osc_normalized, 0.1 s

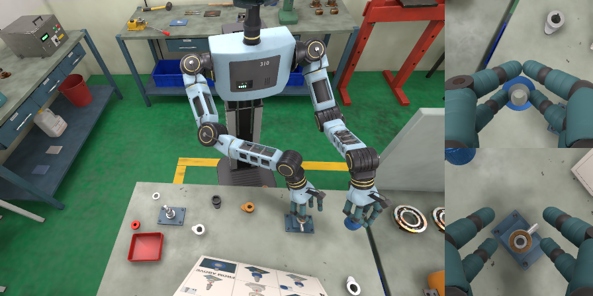R 612 103 143, 46 33 -83, 59 -81 0, 46, tips 19 -31 131, 19 31 131, -19 31 131, -19 -31 131. L 673 247 178, 52 12 -84, 22 -98 0, 0, tips 19 11 128, 19 -5 127, -19 -17 131, -19 18 131. Base. Camera 870 -186 923, -61 2 -79, 13 99 -7

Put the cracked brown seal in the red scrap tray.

[0.002, -0.003, -0.034, 0.000, 0.000, 0.000, 0.32, 0.000, 0.018, -0.006, 0.000, -0.027, -0.006, 0.000, -0.027, -0.006, 0.000, 0.027, -0.006, 0.000, 0.000, 0.000, 0.000, 0.000, 0.000, 1.00, 0.000, 0.000, 0.000, 0.000, 0.000, 0.000, 0.000, 0.000, 0.000, 0.000, 0.000, 0.000, 0.000, 0.000, 0.000]
